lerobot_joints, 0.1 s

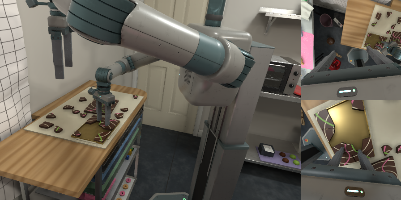R joints 49 45 -70 121 60 -95 29, 473 -213 36, 0 0 -100, 65 -76 0, 59. L joints 109 28 -88 97 108 -98 71, 586 105 413, 0 0 -100, 0 -100 0, 128. Torso joints 803. Base. Camera 421 842 634, -17 -90 -40, -99 14 10
{"right_j1.pos": 49.4, "right_j2.pos": 44.7, "right_j3.pos": -70.4, "right_j4.pos": 120.7, "right_j5.pos": 60.3, "right_j6.pos": -94.7, "right_j7.pos": 29.2, "right_grip.pos": 46, "left_j1.pos": 108.8, "left_j2.pos": 27.6, "left_j3.pos": -88.3, "left_j4.pos": 97.2, "left_j5.pos": 107.9, "left_j6.pos": -98.0, "left_j7.pos": 71.2, "left_grip.pos": 100, "t1.pos": 803.1, "forward.pos": 0.0, "left.pos": 0.0, "turn_left.pos": 0.0}

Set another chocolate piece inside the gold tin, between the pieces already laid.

{"right_j1.pos": 49.7, "right_j2.pos": 45.5, "right_j3.pos": -69.5, "right_j4.pos": 122.1, "right_j5.pos": 61.4, "right_j6.pos": -95.7, "right_j7.pos": 31.5, "right_grip.pos": 46, "left_j1.pos": 108.8, "left_j2.pos": 27.6, "left_j3.pos": -88.3, "left_j4.pos": 97.2, "left_j5.pos": 107.9, "left_j6.pos": -98.0, "left_j7.pos": 71.2, "left_grip.pos": 100, "t1.pos": 803.1, "forward.pos": 0.0, "left.pos": 0.0, "turn_left.pos": 0.0}
